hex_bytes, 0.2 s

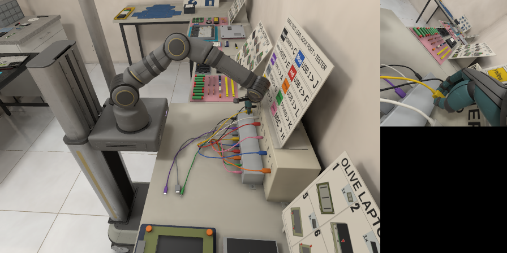R 224 638 796, 5 100 -1, 8 0 100, 9, tips 12 28 104, 19 49 106, 5 49 105. Base. Camera 776, -4 67 74, 100 5 0

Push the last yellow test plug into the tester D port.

7CC80581B7B580A783FFF800800800800800800800800800800800800
